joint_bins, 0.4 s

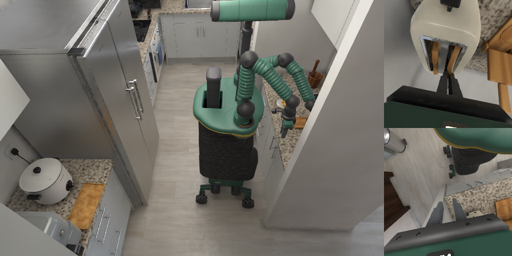R joints 50 -14 24 139 9 52 -31, 291 -289 1223, 4 0 -100, 0 100 0, 28. L joints -26 51 22 82 -87 44 107, 646 -116 1150, 73 7 -68, -10 100 0, 7. Torso joints 831. Base. Camera -87 -1283 2352, -11 66 -74, 99 12 -5

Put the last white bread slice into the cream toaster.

128 129 128 128 128 127 128 65 128 131 143 161 73 155 189 19 129 128 128 128
